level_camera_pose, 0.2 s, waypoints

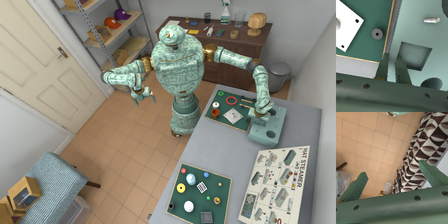R -306 790 636, 0 100 0, 100 0 4, 110. L 392 999 524, 1 100 1, 86 0 -51, 15. Base. Camera 1072, -16 81 56, 98 19 0
R424697409500600500600500504110 L598750381501600501586500449015 B500500500

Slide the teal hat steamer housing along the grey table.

R423698409500600500600500504110 L598749381500600500585500447000
